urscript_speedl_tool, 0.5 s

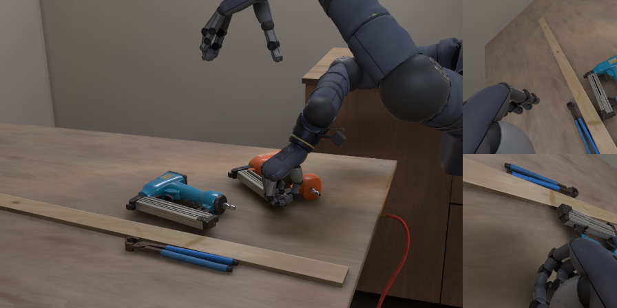R 98 631 1342, 0 100 0, -89 0 -45, 0, tips 18 39 106, 20 51 108, 6 44 68, -10 41 61, -21 40 55. L 16 243 1139, 0 100 0, 94 0 -34, 96, tips 15 12 123, 21 -106 124, 4 -106 125, -13 -107 122, -28 -104 102. Camera 655, -1 35 94, 100 3 0

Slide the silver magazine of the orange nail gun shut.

speedl(in_tool([-0.010, 0.000, 0.000, 0.00, 0.00, 0.00]), a=5) # right
rq_move(255) # right
set_thumb([0.003, 0.016, -0.011]) # right
set_index([0.003, -0.016, -0.011]) # right
set_middle([0.000, 0.000, -0.006]) # right
set_ring([-0.001, 0.001, -0.005]) # right
set_little([-0.001, 0.001, -0.003]) # right
speedl(in_tool([0.000, 0.000, 0.000, 0.00, 0.00, 0.00]), a=5) # left
rq_move(0) # left
set_thumb([0.000, 0.000, 0.000]) # left
set_index([0.000, 0.000, 0.000]) # left
set_middle([0.000, 0.000, 0.000]) # left
set_ring([0.000, 0.000, 0.000]) # left
set_little([0.000, 0.000, 0.000]) # left
